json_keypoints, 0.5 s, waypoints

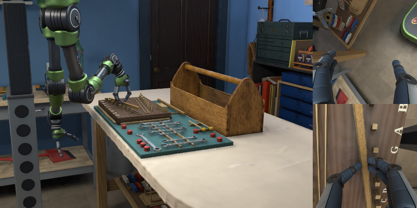R 432 109 1041, -5 -8 -100, -99 -14 6, 11, tips 0 -15 146, 12 13 147, -12 13 147. L 161 452 679, 54 2 -84, -74 -47 -49, 126, tips 0 75 145, 12 -74 147, -12 -74 147. Base. Camera -150 -1919 1528, 35 91 -23, 93 -36 0
{"right": {"points": [437.5, 119.0, 1160.7, 447.5, 111.4, 1040.3, 416.5, 106.9, 1042.1], "thumb": [0.0, -15.1, 145.7], "index": [11.5, 13.4, 146.8], "middle": [-11.5, 13.4, 146.7]}, "left": {"points": [96.3, 449.1, 780.3, 107.1, 417.6, 643.8, 215.0, 485.9, 714.8], "thumb": [0.0, 75.2, 145.4], "index": [11.5, -74.1, 146.5], "middle": [-11.5, -74.1, 146.5]}, "base": [0.0, 0.0, 0.000]}

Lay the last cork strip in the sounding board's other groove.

{"right": {"points": [439.2, 119.0, 1169.0, 451.3, 111.7, 1048.5, 416.1, 106.6, 1050.6], "thumb": [0.0, -17.2, 145.7], "index": [11.5, 15.6, 146.8], "middle": [-11.5, 15.7, 146.7]}, "left": {"points": [96.3, 448.1, 780.3, 107.1, 416.8, 643.7, 215.0, 485.0, 714.8]}, "base": [0.6, -0.4, 0.000]}
